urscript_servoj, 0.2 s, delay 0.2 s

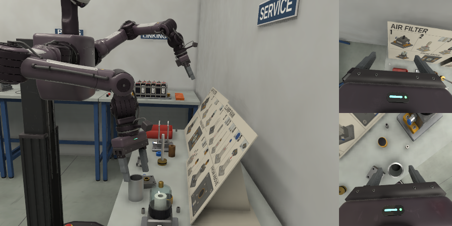R joints 81 92 -91 116 -72 -17 -33, 397 -451 87, 21 -15 -97, -57 -82 0, 74. L joints 132 44 -119 93 -71 9 -39, 610 251 324, 45 2 -89, 4 -100 0, 110. Torso joints 764. Base. Camera 485 -1217 462, 1 97 -23, 100 0 4
servoj([1.4126, 1.6139, -1.5955, 2.0309, -1.2572, -0.2983, -0.5758]) # right
rq_move(83) # right
servoj([2.3016, 0.7599, -2.0783, 1.6308, -1.2440, 0.1538, -0.6818]) # left
rq_move(0) # left
set_torso([0.764])
set_base([0.000, 0.000, 0.0000])

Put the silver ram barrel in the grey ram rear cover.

servoj([1.3639, 1.6003, -1.6294, 2.0072, -1.1730, -0.3247, -0.6069]) # right
set_base([0.000, 0.000, 0.0002])
